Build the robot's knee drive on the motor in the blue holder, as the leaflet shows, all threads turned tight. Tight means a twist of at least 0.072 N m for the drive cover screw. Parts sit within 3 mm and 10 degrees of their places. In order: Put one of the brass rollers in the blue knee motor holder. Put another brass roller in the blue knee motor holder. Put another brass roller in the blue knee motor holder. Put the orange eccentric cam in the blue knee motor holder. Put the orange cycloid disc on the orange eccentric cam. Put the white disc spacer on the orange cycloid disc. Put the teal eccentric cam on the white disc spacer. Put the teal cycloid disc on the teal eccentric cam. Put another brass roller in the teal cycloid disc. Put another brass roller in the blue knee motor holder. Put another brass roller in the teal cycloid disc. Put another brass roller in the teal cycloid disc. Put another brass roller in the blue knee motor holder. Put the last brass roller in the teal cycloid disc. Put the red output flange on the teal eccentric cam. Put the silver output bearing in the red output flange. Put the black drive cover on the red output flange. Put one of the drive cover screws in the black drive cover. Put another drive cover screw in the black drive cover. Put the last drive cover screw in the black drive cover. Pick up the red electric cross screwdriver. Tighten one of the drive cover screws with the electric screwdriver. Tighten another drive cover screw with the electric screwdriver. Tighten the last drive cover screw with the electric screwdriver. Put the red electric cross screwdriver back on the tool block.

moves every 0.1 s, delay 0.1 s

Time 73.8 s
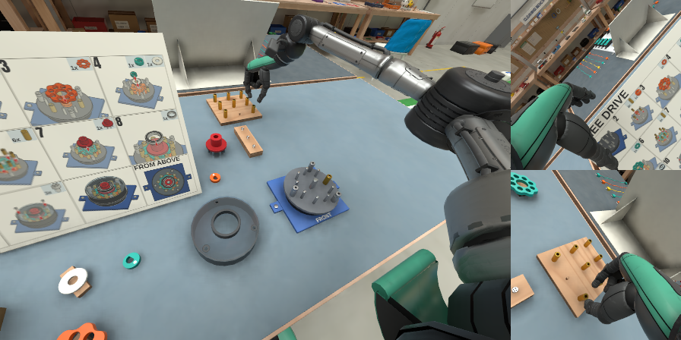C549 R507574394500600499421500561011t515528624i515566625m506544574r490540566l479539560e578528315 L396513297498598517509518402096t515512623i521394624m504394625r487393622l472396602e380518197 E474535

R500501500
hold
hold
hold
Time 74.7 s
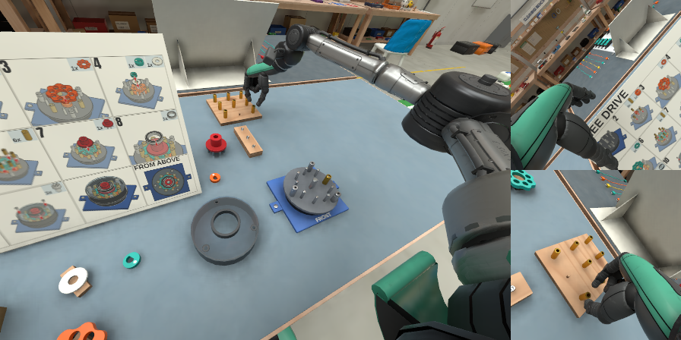C549 R507578395500600500421500561011t515528624i515566625m506544574r490540566l479539560e579530315 L396513297498598517509518402096t515512623i521394624m504394625r487393622l472396602e380518197 E474535

hold
hold
Rt500502500i500498500
Rt500504500i500495500
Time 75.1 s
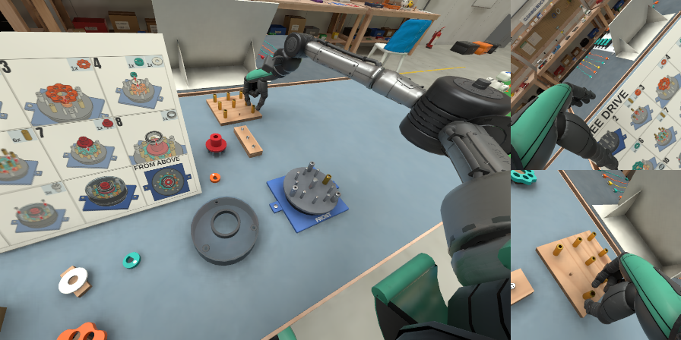C549 R507580395500600500421500561011t515529624i515565625m506544574r490540566l479539560e579530315 L396513297498598517509518402096t515512623i521394624m504394625r487393622l472396602e380518197 E474535

Rt500504500
Rt500504500i500495500
Rt500503500i501495500
Rt500503500i501495500
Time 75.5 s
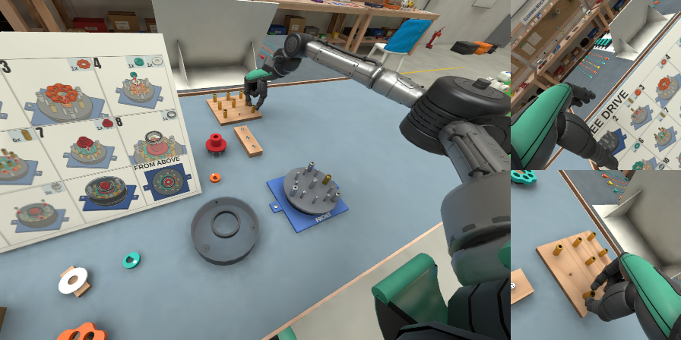C549 R507580395500600500421500561003t515533624i516559626m506544574r490540566l479539560e579530315 L396513297498598517509518402096t515512623i521394624m504394625r487393622l472396602e380518197 E474535

Rt500504500i501495500
Rt500501500i500498500
Rt500505499i500494498m500500498r500501498l500500498
Rt500507498i501492497m500500497r500500497
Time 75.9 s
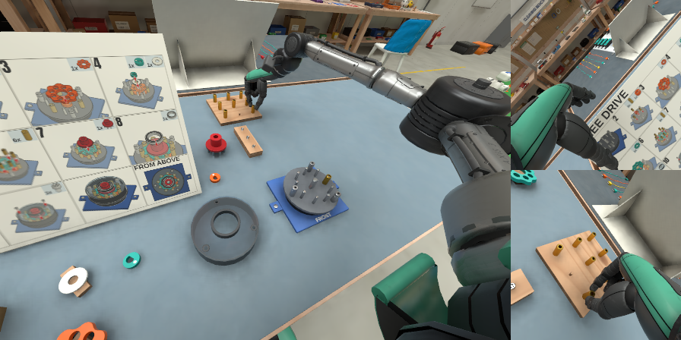C549 R507580395500600500421500561001t515534625i516557626m506544574r490540566l479539560e579530315 L396513297498598517509518402096t515512623i521394624m504394625r487393622l472396602e380518197 E474535

Ri501493497m500500497l501500497
Rt501510497i501492497m500500497r500500497l501501497
Ri501492498m500500497r500500497
Rm500500497r500500497l500500498
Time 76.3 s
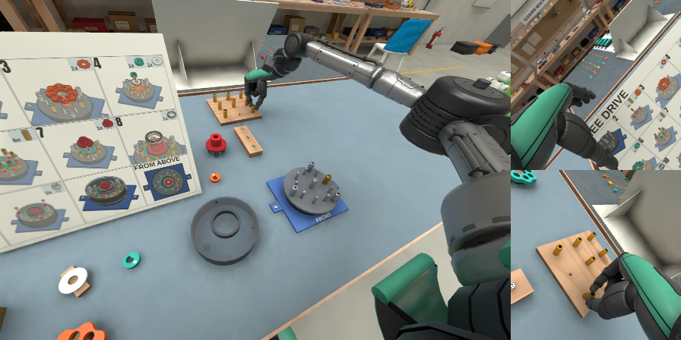C549 R507580395500600500421500561000t515535624i516556626m506544570r490540562l479540556e579530315 L396513297498598517509518402096t515512623i521394624m504394625r487393622l472396602e380518197 E474535

Rm500500497r500500497l500500498
R500498500
R500489500t501508498m500500497r500501498l500501498
R501479497500498500500
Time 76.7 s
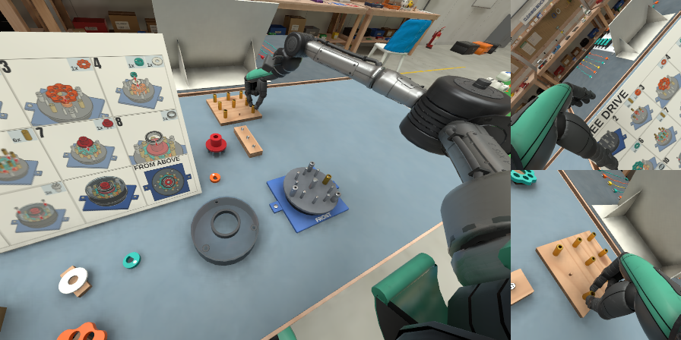C549 R507578395500600500421500561000t515535624i516556626m506544567r490540559l479540554e579530315 L396513297498598517509517402096t515512623i521394624m504394625r487393622l472396602e380518197 E474535

R506474481500491500500
R513474464500483500500m500501498r500501498l500501498
R517474452500477500500
R519474446500474500500e533495481
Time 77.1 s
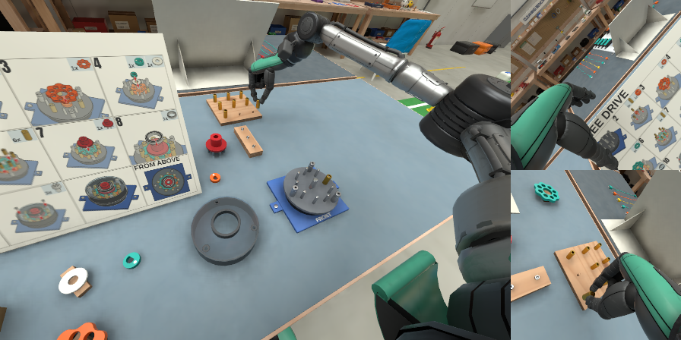C549 R512567381500600501410500543001t515535624i516556626m506545564r490541557l478541552e589528310 L396513297498598517509518402096t515512623i521394624m504394625r487393622l472396602e380518197 E474535

R519481442499472500500r499502499e532496478
R520490439498470500500
R521495438499469500500
R521500437499469499500
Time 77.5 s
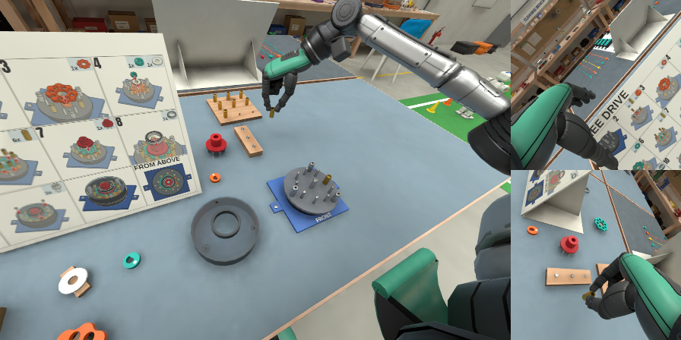C549 R520562356500600502400500501001t515535624i516556626m506545564r490543556l478541551e602528300 L396513297498598517509518402096t515512623i521394624m504394625r487393622l472396602e380518197 E474535

R521501437498469499500
R521502438498470500500
R520501442498471500500
R517502448498474500500
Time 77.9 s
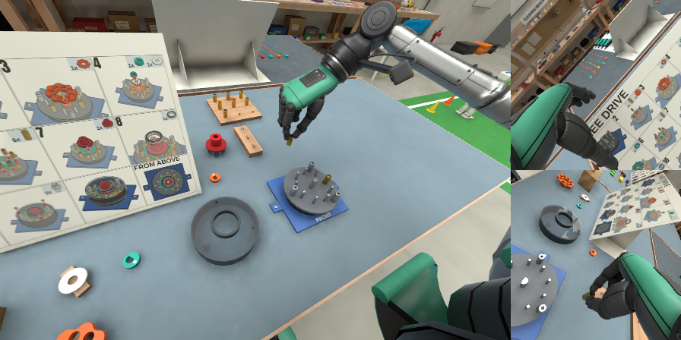C549 R530562327500600502411501454001t515535624i516556626m506545564r489543556l478541551e612529289 L396513296498598517509518402096t515512623i521394624m504394625r487393622l472396602e380518197 E474535

R511506465498483500500
R506509481498491499500
R503507493499496499500
R501503498
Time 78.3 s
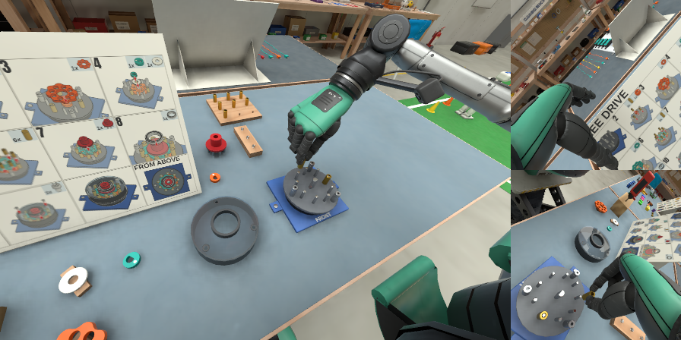C549 R532565319500600501418501443001t515535624i516556626m506545564r489543556l478541551e614529285 L396513297498598517509518402096t515512623i521394624m504394625r487393622l472396602e380518197 E474535

hold
R500500499499500500500
hold
R500502500498500502500
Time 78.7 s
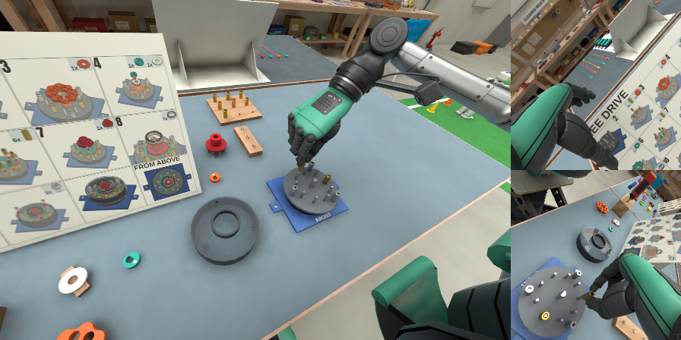C549 R532565319500600500418500443001t515535624i516556626m506545564r489543556l478541551e614529285 L396513297498598517509518402096t515512623i521394624m504394625r487393622l472396602e380518197 E474535

R500503500496500504500
R501503499497500504500
R501503499
R500506499
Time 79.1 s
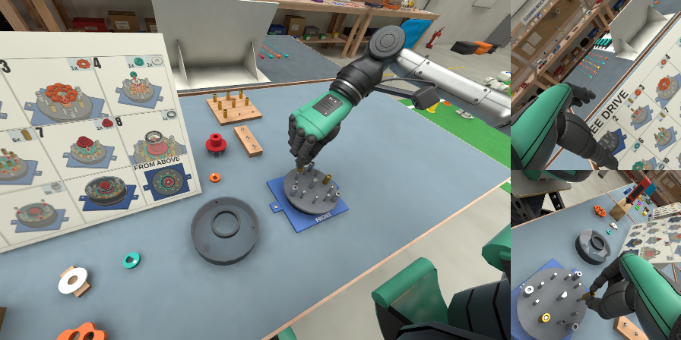C549 R532567319496600496418494443001t515535624i516556626m506545564r489543556l478541551e615529284 L396513297498598517509518402096t515512623i521394624m504394625r487393622l472396602e380518197 E474535

R500508500
R500505500
hold
hold
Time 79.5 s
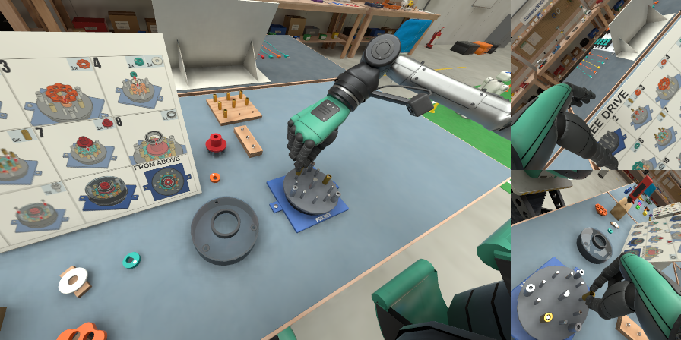C549 R532569319496600496418494443001t515535624i516556626m506545564r489543556l478541551e615530284 L396513297498598517509518402096t515512623i521394624m504394625r487393622l472396602e380518197 E474535

R500500500499500501500
R501501501
R501505500499500501500
R500508500
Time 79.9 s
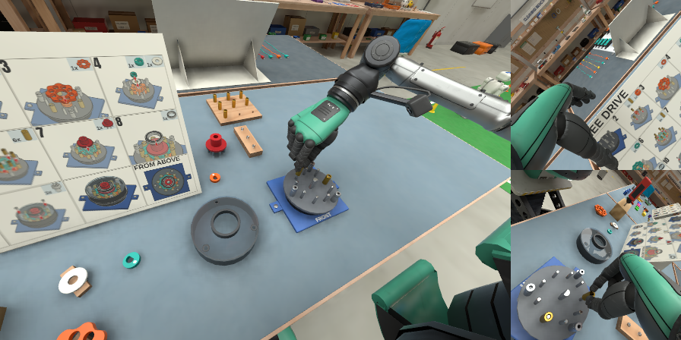C549 R533570319494600495418493443001t515535624i516556626m506545564r489543556l478541551e615530284 L396513297498598517509518402096t515512623i521394624m504394625r487393622l472396602e380518197 E474535

R500510500
R500509500t501506498i501494498
R500505499t500502499i500498499
Rt500499500i500501500
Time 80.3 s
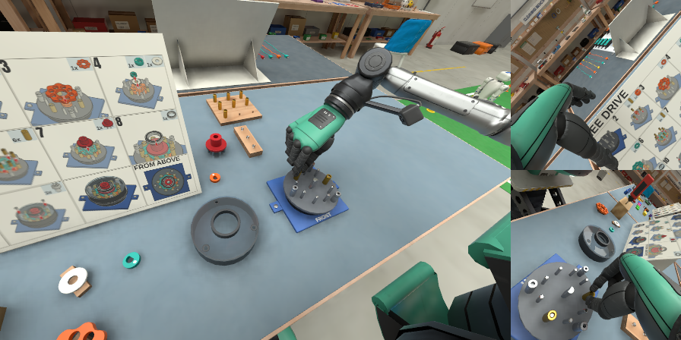C549 R532574319494600495418492443001t515534624i516556626m506545564r489543556l478541551e615530284 L396513296498598517509518402096t515512623i521394624m504394625r487393622l472396602e380518197 E474535

Rt500499500
Rt500498500i500502500
Rt500498500i499503500
Rt500496500i499506500m500500502r500499501l500499501
Rt500497500m500499505r500498504l500499504
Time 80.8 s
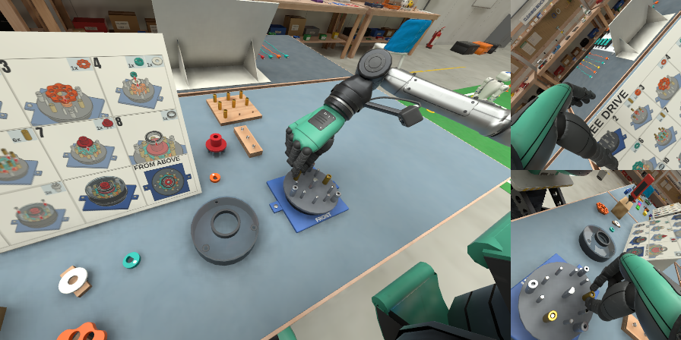C549 R533574319494600495418492443007t515531624i515560626m506545564r490543556l478541551e615530284 L396513297498598517509518402096t515512623i521394624m504394625r487393622l472396602e380518197 E474535

Rt501500500m500500504l500499503
Rt500501500i500501500m500499506r501498504l501499506
Rm500499505r500499505l501499504
Rl501499504
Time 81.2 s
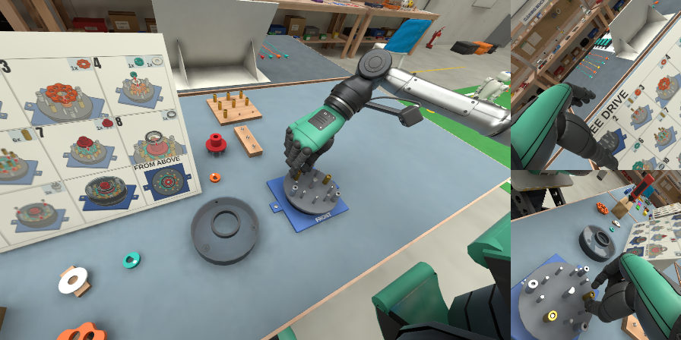C549 R533574319494600495418492443008t515530625i515563626m507544571r490540562l478539557e615530284 L396513297498598517509518402096t515512623i521394624m504394625r487393622l472396602e380518197 E474535

Rr500501503
Rm500500502r500500502
hold
R500499500r500500501
R500492500
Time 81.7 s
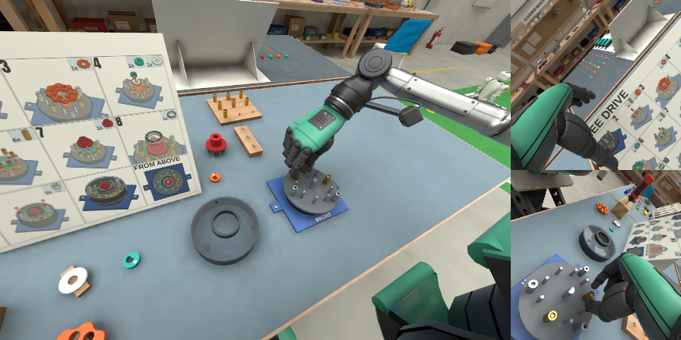C549 R533574319494600495418492443008t515530625i515563626m507543574r490540565l479539559e615530284 L396513297498598517509518402096t515512623i521394624m504394625r487393622l472396602e380518197 E474535

R498485503500501500500t500498500i500501499
R487486517500508500500i500502499
R475491533501516499500
R467495544501522498500e480499529
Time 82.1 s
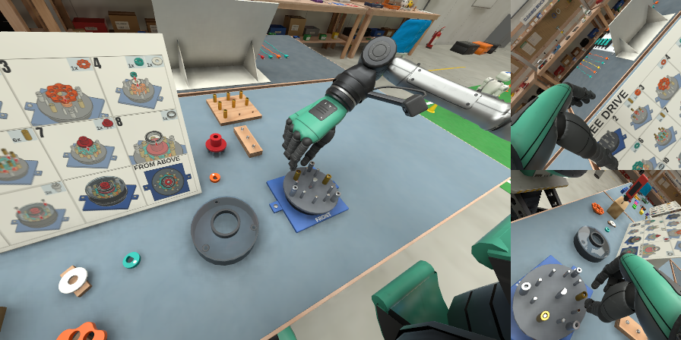C549 R527568326495600496412493453010t515529625i515565625m507544575r490540566l479539559e612530289 L396513297498598518509518402096t515512623i521394624m504394625r487393622l472396602e380518198 E474535

R463498549501525498500e476497530
R461498551501526499500e474497529
R461499551501526499500e470497529
R461500551502526499500e468496527
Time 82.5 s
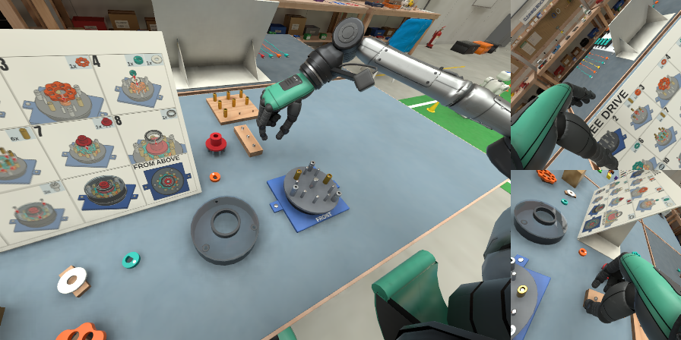C549 R513567345496600497401496484011t515528625i515565625m507544575r490540566l479539559e600528302 L397512296498598517509517402096t515512623i521394624m504394625r487393622l472396602e380517197 E474535

R461500551502526499500e465495526
R461501551502526498500
R462502551502525498500
R464505547501523499500
